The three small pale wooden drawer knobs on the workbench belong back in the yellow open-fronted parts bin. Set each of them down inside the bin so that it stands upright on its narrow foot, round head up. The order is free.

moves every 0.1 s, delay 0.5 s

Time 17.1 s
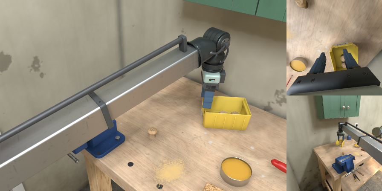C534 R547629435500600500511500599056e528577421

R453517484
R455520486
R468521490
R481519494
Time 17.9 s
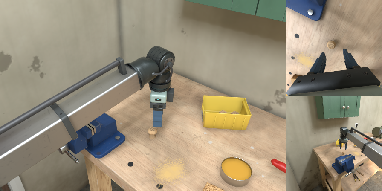C534 R507641422500600500511500599056e489588406

R500508501
R500516501
R501518501
R500515500500500500460
R500513500500500500460
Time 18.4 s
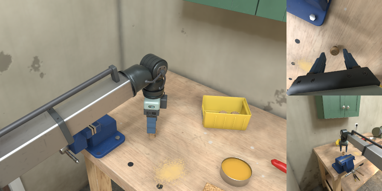C534 R505644421500600500511500599056e487591405

R500511500501500500460
R500506500
R500502500500500500460
R500500500500500500462
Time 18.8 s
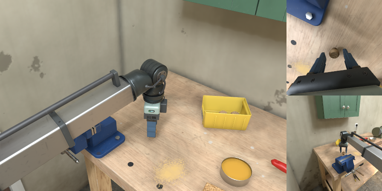C534 R506650421500600500511500599056e487597406

hold
R500500500
hold
hold
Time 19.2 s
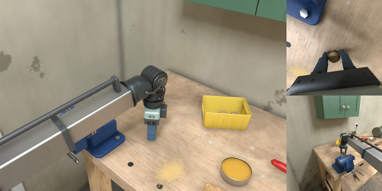C534 R505654421500600500511500599034e487600405

R502489501
R504478502
R512468505
R521464508
R530465512
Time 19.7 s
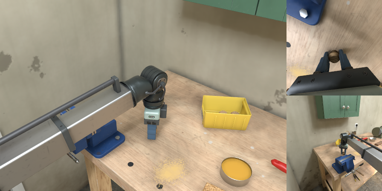C534 R506654421500600500511500599033e487600405

R536472514
R540478516499499500500
R543482517
R544486518
